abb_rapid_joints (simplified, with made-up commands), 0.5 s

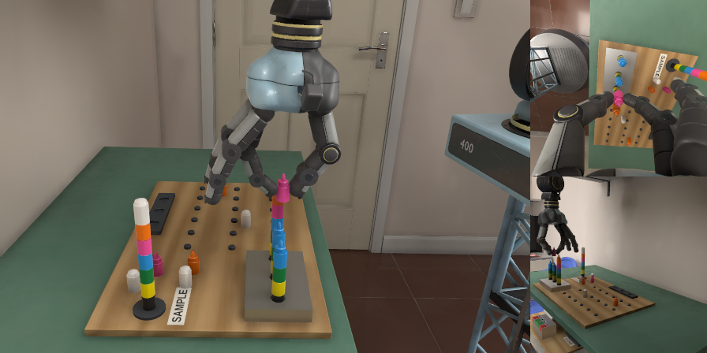R joints -10 13 -2 130 0 35 13, 531 58 183, 3 -1 -100, 100 -9 3, 13, tips 0 -19 175, 30 94 176, 0 17 177, -30 95 176. Torso joints 506. Camera 679 599 425, -20 -90 -39, -98 21 3
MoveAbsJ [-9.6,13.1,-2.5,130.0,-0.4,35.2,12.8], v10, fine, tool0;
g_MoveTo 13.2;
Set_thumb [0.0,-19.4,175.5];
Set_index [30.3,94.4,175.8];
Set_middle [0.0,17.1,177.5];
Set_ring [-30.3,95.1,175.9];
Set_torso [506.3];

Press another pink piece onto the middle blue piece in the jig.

MoveAbsJ [-9.6,15.9,-2.1,130.5,0.2,31.7,12.5], v60, fine, tool0;
g_MoveTo 0.3;
Set_thumb [0.0,-12.7,173.3];
Set_index [30.3,94.5,175.8];
Set_middle [0.0,6.3,173.7];
Set_ring [-30.3,94.7,176.1];
